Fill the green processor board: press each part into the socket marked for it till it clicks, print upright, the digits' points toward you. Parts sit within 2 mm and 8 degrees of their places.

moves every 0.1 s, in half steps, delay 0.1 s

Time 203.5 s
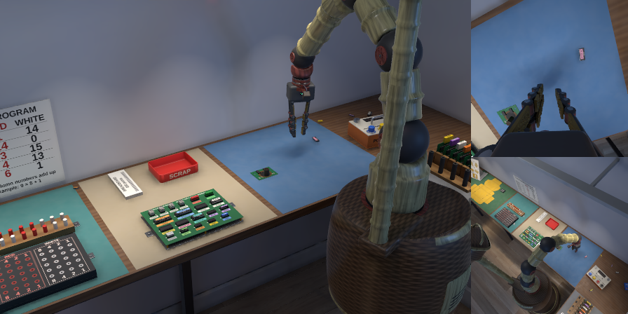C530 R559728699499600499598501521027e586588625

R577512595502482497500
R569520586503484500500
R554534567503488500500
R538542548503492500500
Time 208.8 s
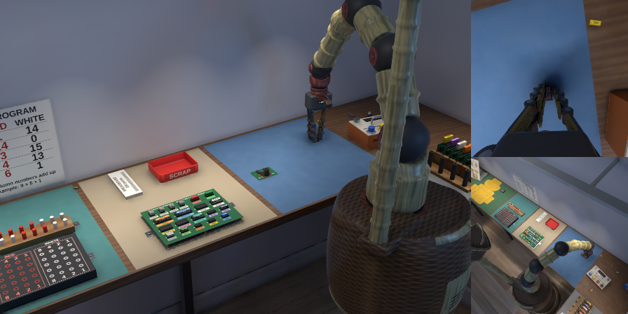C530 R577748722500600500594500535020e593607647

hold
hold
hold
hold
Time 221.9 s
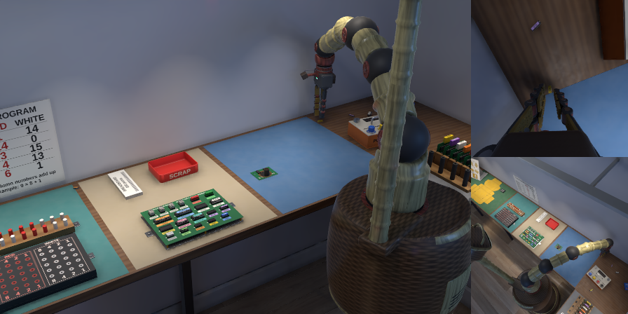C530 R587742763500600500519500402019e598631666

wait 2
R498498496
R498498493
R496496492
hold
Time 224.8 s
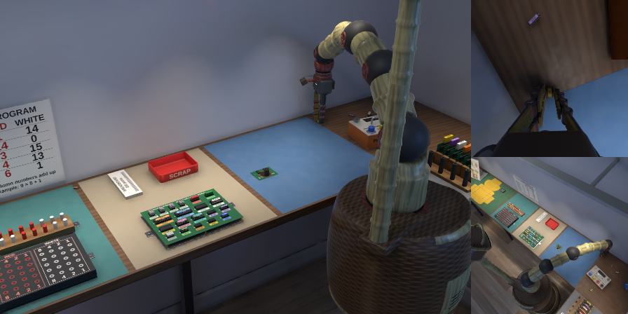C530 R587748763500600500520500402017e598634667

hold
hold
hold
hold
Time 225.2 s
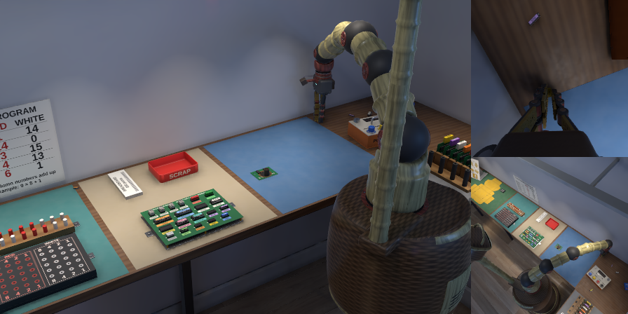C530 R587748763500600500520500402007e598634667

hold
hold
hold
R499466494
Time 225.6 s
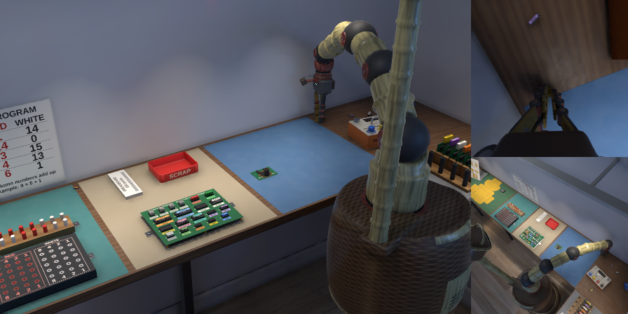C530 R587748763500600500520500402007e598634667

R497436488
R480410464500498500500
R462414429500496500500
R442432400500494500500
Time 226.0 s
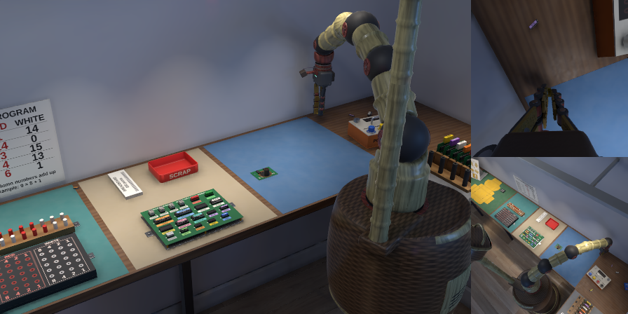C530 R584736759500600500521500402007e597626664

R434454384498494499500
R431478378497494500500
R431490381497494500500
R433496382497494500500
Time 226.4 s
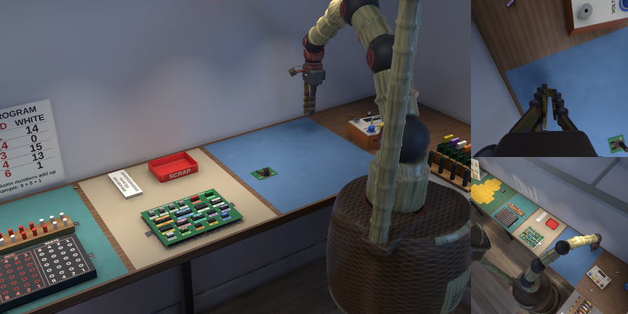C530 R571728736500600501525501403007e592607649

R432496379497494500500
R431496378497494500500
R428498376499494502500
R429498377499492502500
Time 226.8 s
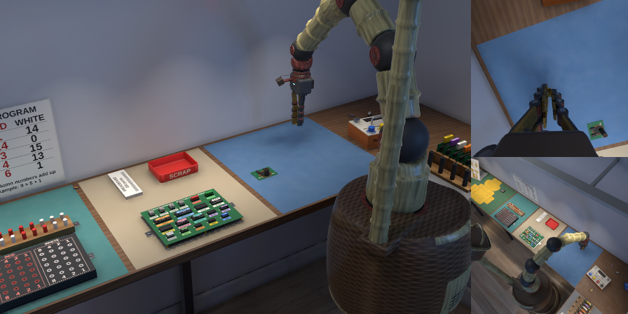C530 R557728713500600501529500404007e586596635

R431498378499492502500
R431496381497492500500
R431498381497492500500
R430498380497492500500
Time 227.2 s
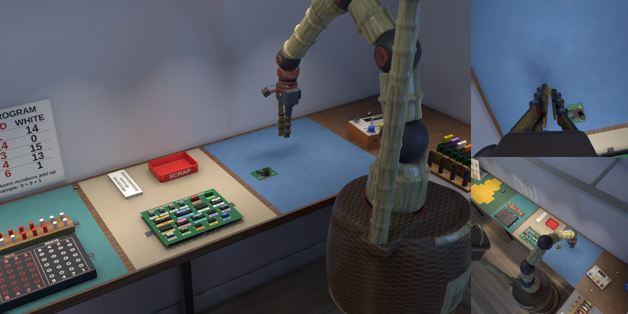C530 R543728689500600501535500406007e580589622

R431498375499492502500
R429496377499492502500
R431496378499494502500
R433498382497494500500
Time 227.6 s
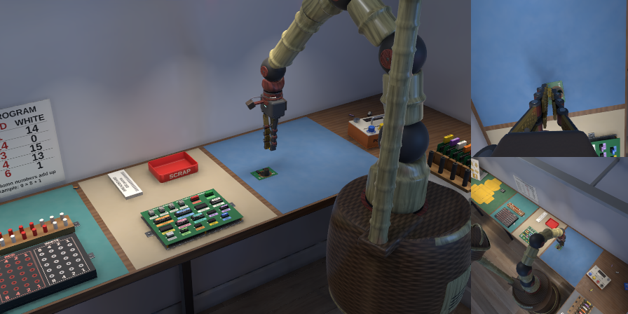C530 R529728665500600501540501408007e575584609

R432498384497492500500
R432498384497492500500
R432498384499492502500
R431498381498494503500
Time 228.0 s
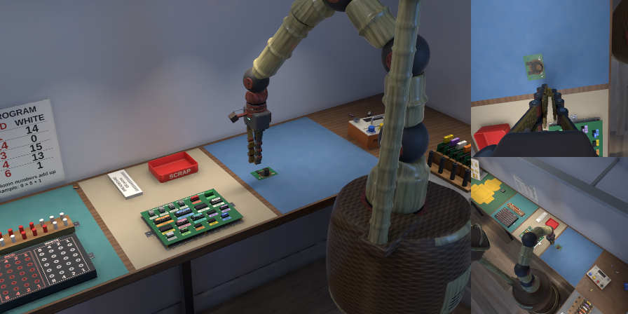C530 R515728642501600501544500410007e570582598

R431498378498494503500
R432498379497494500500
R431496381497494500500
R432496384497494500500
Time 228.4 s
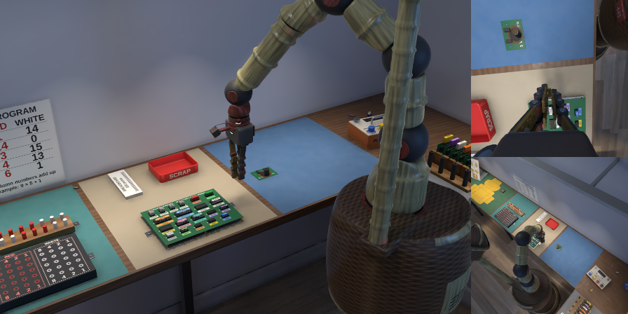C530 R500728618501600501548501412007e564581588

R433498385498494503500
R436504388498494503500
R440512396
R451526414497498500500
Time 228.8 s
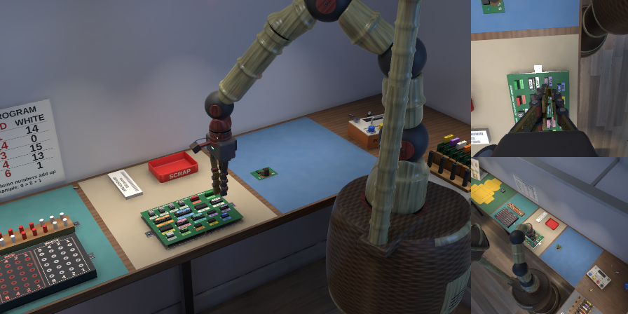C530 R487729595500600501551501414007e558583578

R463536437497498500500
R479540465
R491536485
R500524497
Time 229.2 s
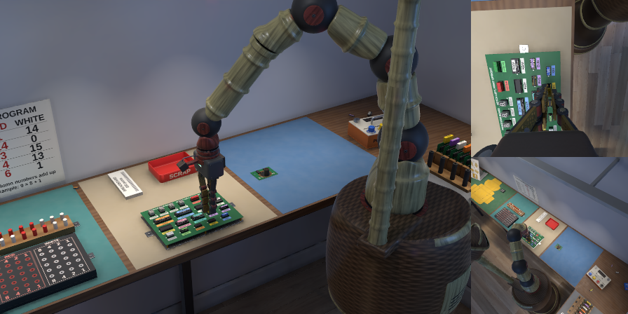C530 R480737584501600500552500415007e549588574

R503510500
R502500501
hold
hold
hold
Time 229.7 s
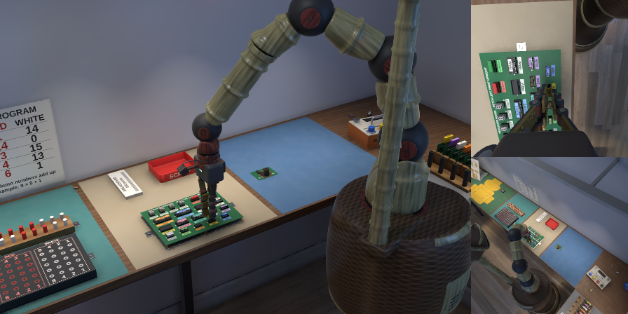C530 R480739584500600500552500415007e547590574

hold
R505498504
hold
hold
Re489496501
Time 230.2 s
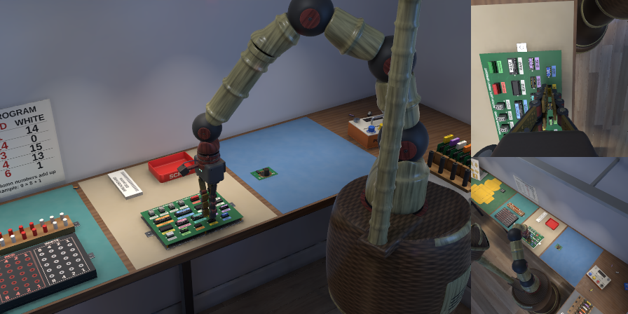C530 R480740585500600500552500415007e547590574

hold
R503496500
hold
hold
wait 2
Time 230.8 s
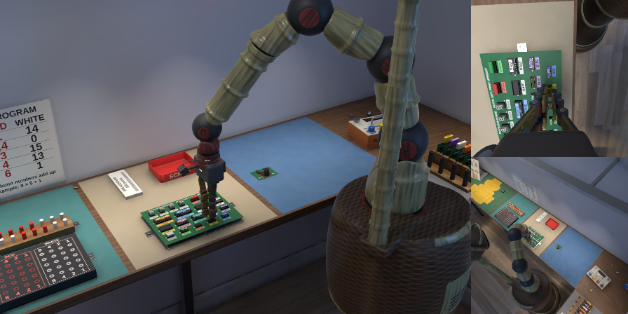C530 R480739585500600500552500415007e547589574

R504502501502500501500
R504508501
R504510501
R503508500
R503506500
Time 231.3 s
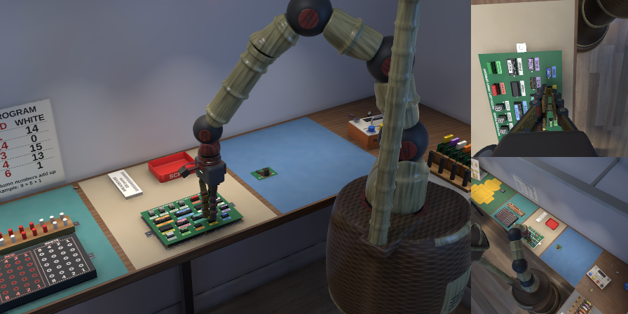C530 R480741585500600500552500415007e546590574

R503506500
R503508500
R504512501
R504516501
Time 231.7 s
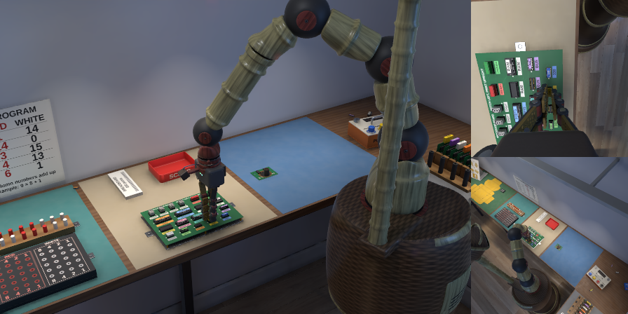C530 R480743585500600500552500415007e545591574

R504520501
R504526501
R504528501
R504520501
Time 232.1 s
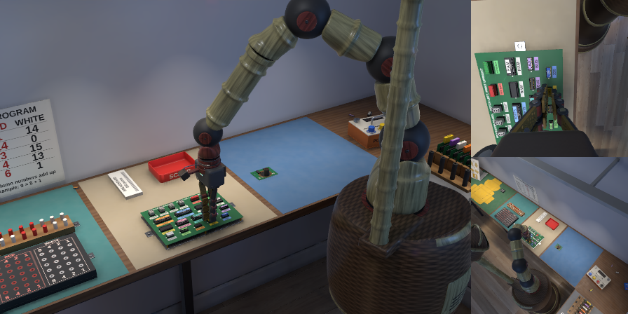C530 R480743585499600500552500415007e544592574

R504510501
R504502501
R504496501
R504492501
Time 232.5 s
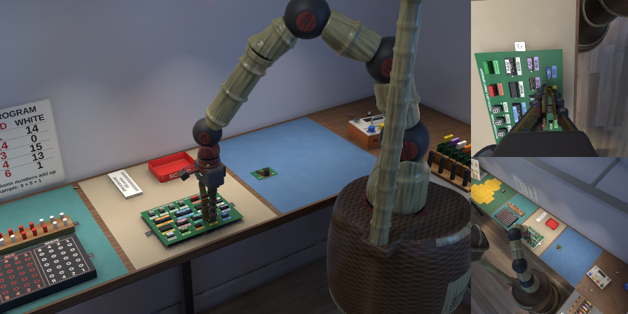C530 R480743585500600500552500415007e544592574

R504490501
hold
hold
R504494501
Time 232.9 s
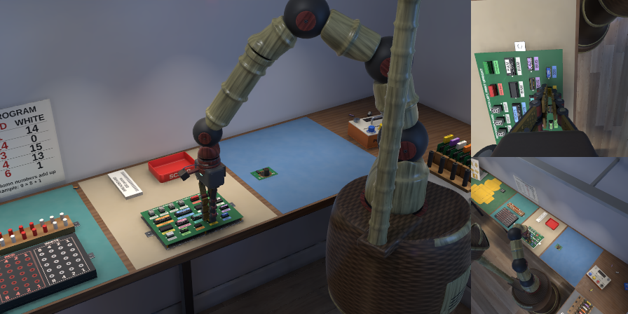C530 R480743585500600500552500415007e545591574

R503496500500500500510
R503496500500500500509
hold
hold
hold
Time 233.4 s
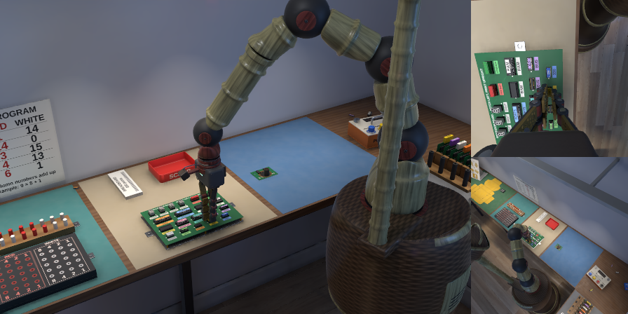C530 R480743585499600500552500415007e545591574

hold
R503498500
hold
R504492501
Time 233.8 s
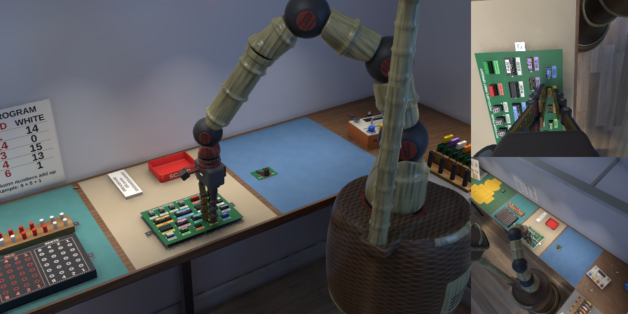C530 R480743585500600500552500415016e545591574

R507464503500502500500
R517436511500506500511
R547424530500514500500
R580436551500520500500
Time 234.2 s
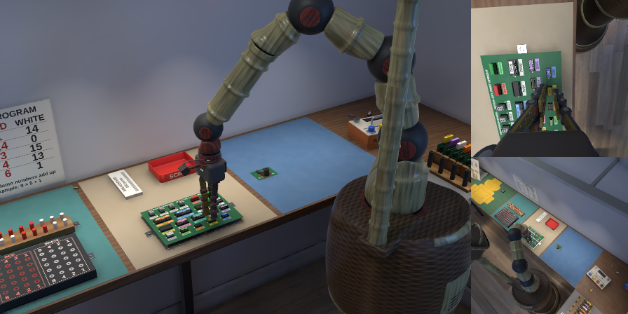C530 R481737585500600500551500414016e549588574

R606460566500526500500
R613480573500528500500
R616492572500530500500
R613496573501532498500
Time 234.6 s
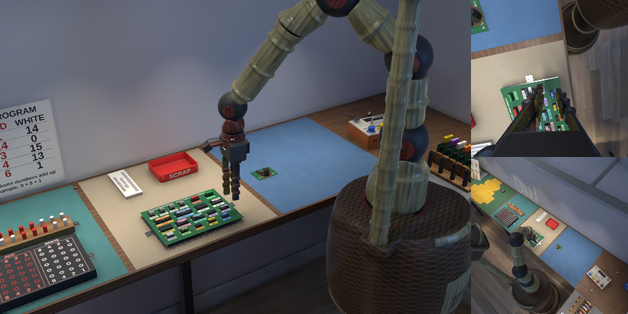C530 R500728597499600500536500407027e565579578

R613498570501532498500
R612500571501534498500
R613498573501536498500
R613498573501538496500
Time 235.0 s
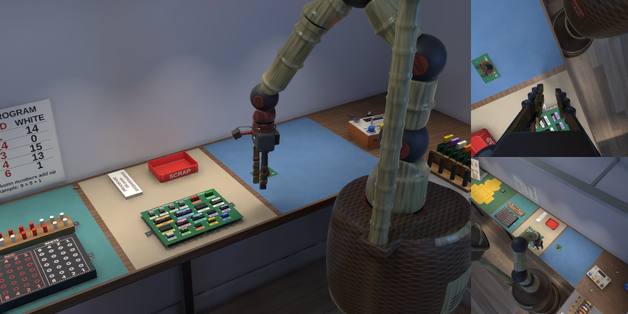C530 R522728611498600500515500401027e578575582

R613498573501538496500
R612500571502538497500
R612500571501538498500
R615498571501540498500
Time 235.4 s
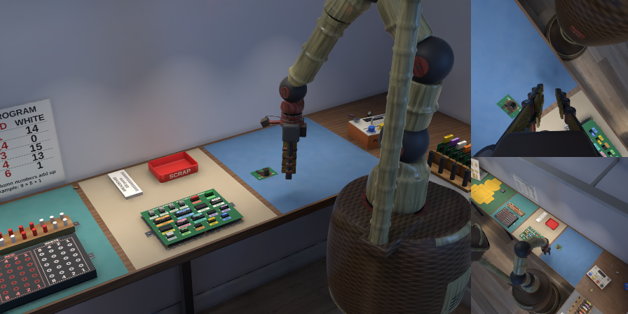C530 R544728625499600499489499401027e588573585

R615498571502540497500
R613498573502540497500
R613498573502540497500
R612498574502540497500
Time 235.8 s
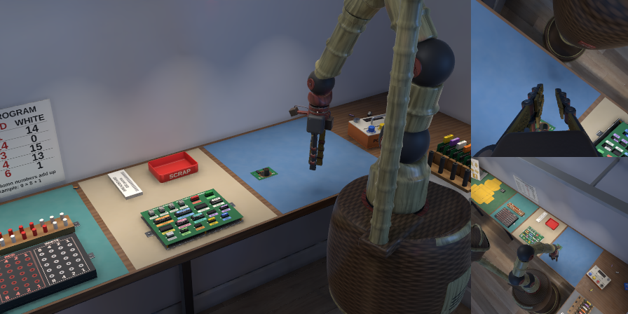C530 R566728639498600499462499407027e596573588

R612498574501540496500
R613498573501540496500
R615500571501540496500
R613498573502540497500
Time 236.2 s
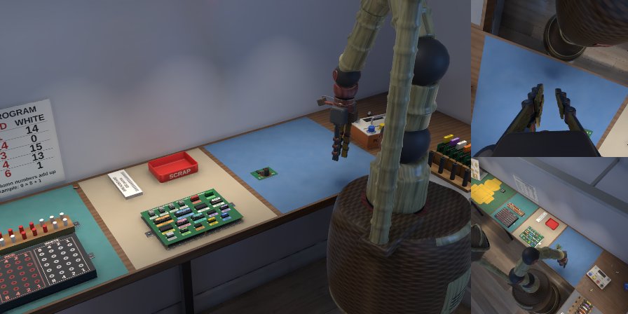C530 R588728653499600499438498421027e603573595

R615498574502540497500
R618498574502538497500
R616500572501536496500
R613498573501536496500
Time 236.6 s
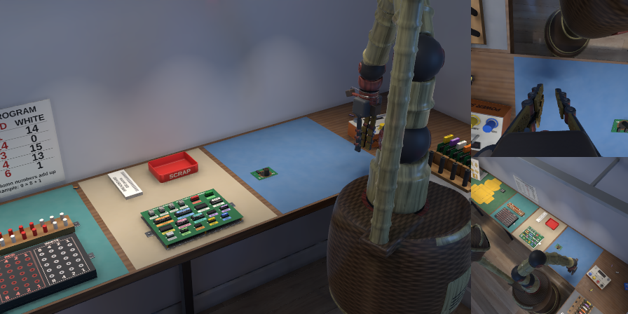C530 R611728667499600500419499441027e611576604

R612498571501534496500
R613498570501532498500
R615500571501530498500
R613502573502530497500
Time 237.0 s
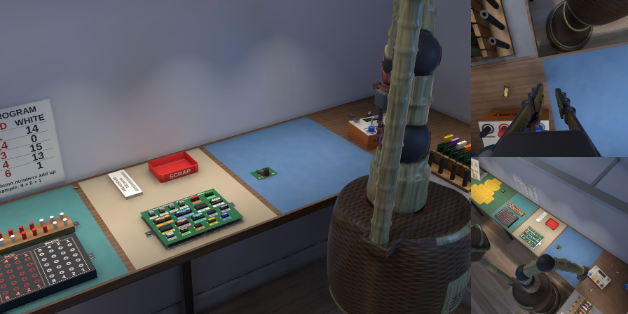C530 R634728681499600499408499461027e620580614

R606510566501526496500
R593520559500522497500
R575534547501516498500
R557548535502510497500
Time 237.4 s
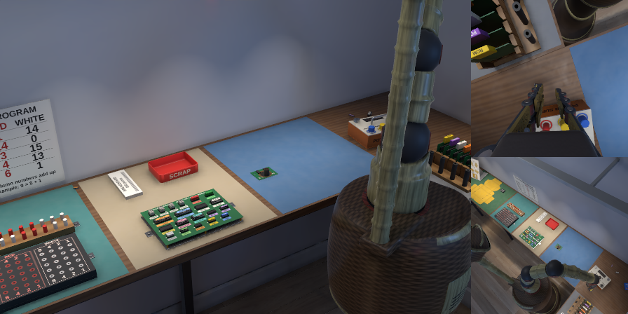C530 R655730695499600499402499479027e631588625

R533548519502504497500
R514540508
R503524500
R500512497
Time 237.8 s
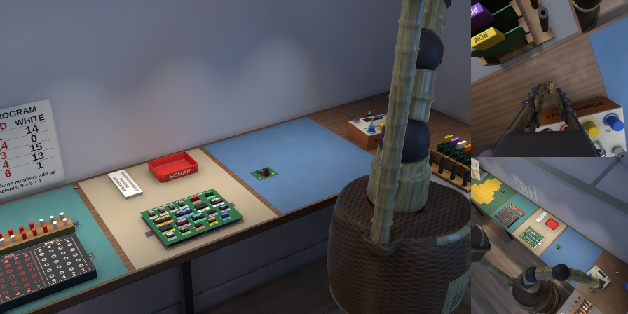C530 R663740700500600499401500483027e636595632

hold
hold
R501498498
hold
hold
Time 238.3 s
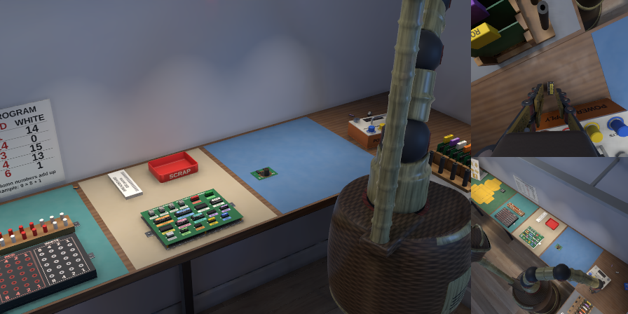C530 R663742700500600500401500483027e636596633

hold
hold
R498496493
hold
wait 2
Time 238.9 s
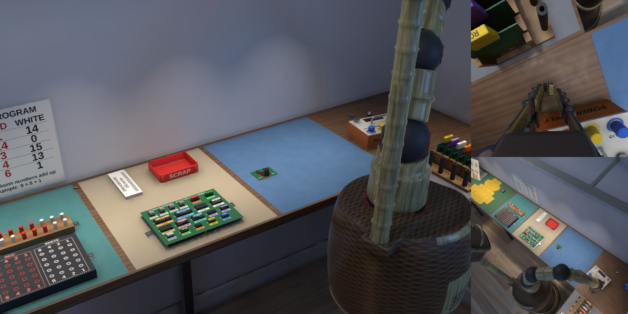C530 R662742699500600500401500483027e636596632

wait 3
R500508497500504500500
R497520498500506500500
R497526498
R498520499502502501500
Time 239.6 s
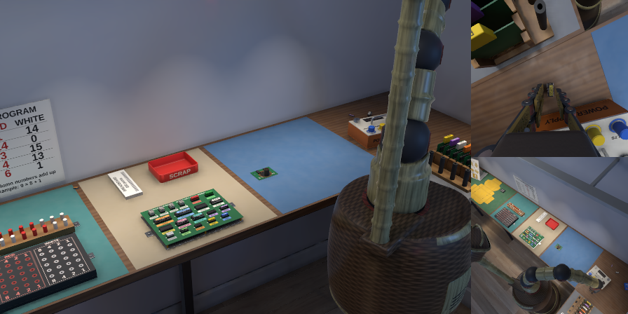C530 R662744699500600500401500485027e636597634

R500510497
R501504496
R501500496
hold
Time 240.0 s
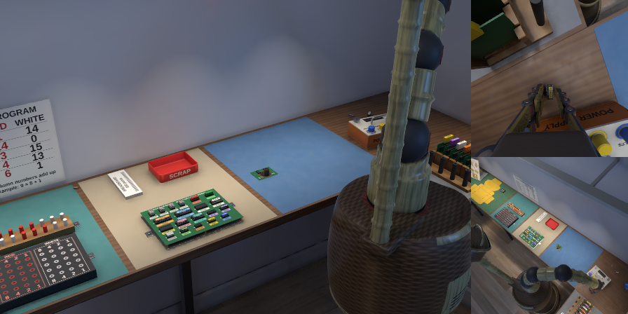C530 R662747700500600500401500486027e637599635

hold
R500498497500500500473
hold
R500496497
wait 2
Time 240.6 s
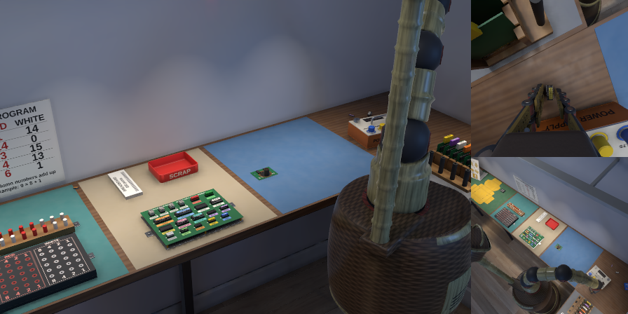C530 R662748699500600500401500486025e637599635

hold
hold
hold
hold
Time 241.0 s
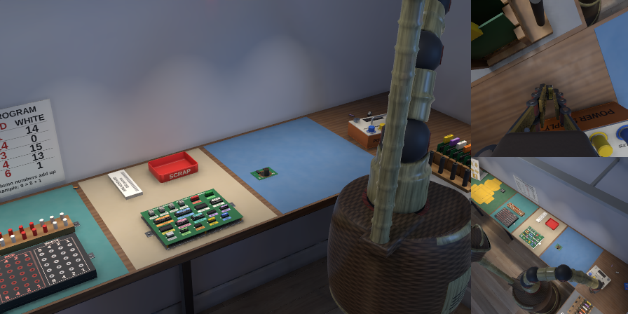C530 R662748699500600500401500486014e637599635

hold
hold
hold
R500470497500498500500
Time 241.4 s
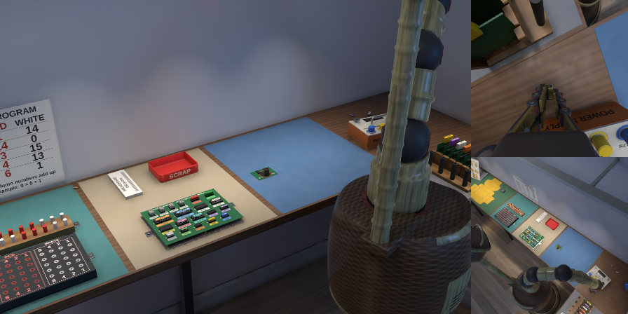C530 R662748699500600500401500486013e637599635

R492440494500492500500
R468414479501474498500
R437414460500458500500
R413432446500448500500
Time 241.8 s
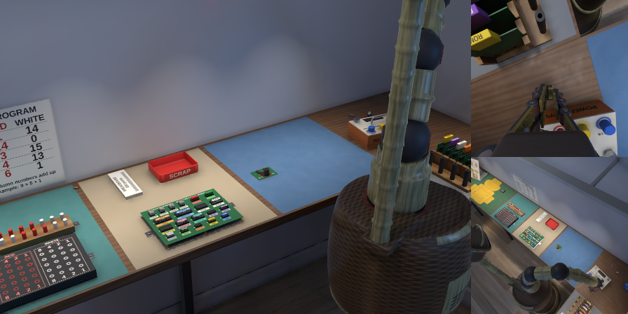C530 R658736697500600501403501475013e634593630

R399456440499444502500
R395480436497440500500
R393490438499436502500
R395496436499436502500
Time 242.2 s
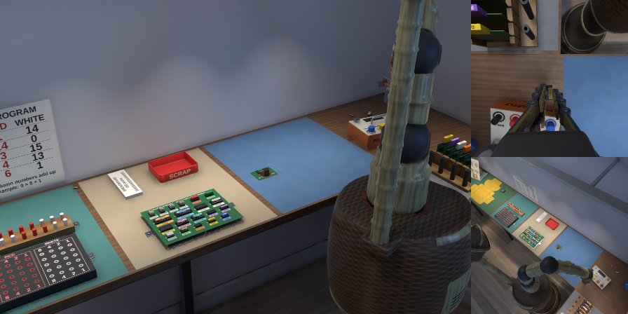C530 R638728686501600501420501440013e623583618

R398496436498434503500
R398498436499432502500
R396500435499428502500
R395500436499426502500
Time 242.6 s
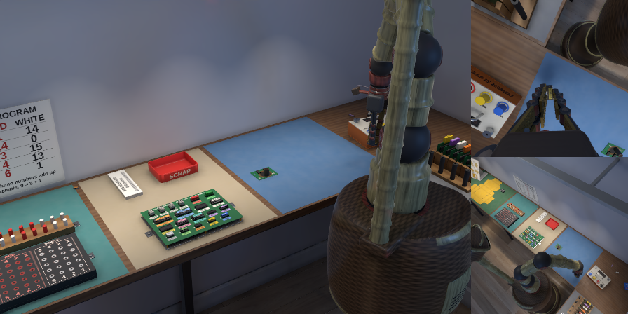C530 R618728674501600501455501411013e614578609

R398498439498426503500
R404498441498426503500
R405498442499428502500
R404498441499426502500
